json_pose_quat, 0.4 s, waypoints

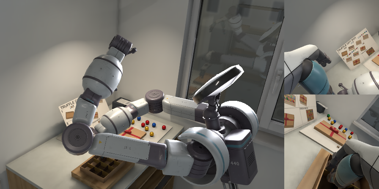R 685 132 922, 3 -8 -100, 14 -99 8, 0, tips 20 49 153, 34 67 155, 9 67 154. L 620 192 1435, 0 0 -100, -100 0 0, 119, tips 21 14 152, 30 -130 154, 6 -130 154. Base. Camera -295 1077 1971, 55 -72 -42, -77 -63 7
{"right": {"position": [0.685, 0.132, 0.922], "rotation": [0.041, 0.997, 0.068, 0.012], "gripper": 0.000, "thumb": [0.020, 0.049, 0.153], "index": [0.034, 0.067, 0.155], "middle": [0.009, 0.067, 0.154]}, "left": {"position": [0.620, 0.192, 1.435], "rotation": [0.000, -0.707, 0.707, 0.001], "gripper": 0.119, "thumb": [0.021, 0.014, 0.152], "index": [0.030, -0.130, 0.154], "middle": [0.006, -0.130, 0.154]}, "base": [0.000, 0.000, 0.000]}

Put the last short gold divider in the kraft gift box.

{"right": {"gripper": 0.005, "thumb": [0.020, 0.044, 0.153], "index": [0.034, 0.071, 0.155], "middle": [0.009, 0.072, 0.154]}}
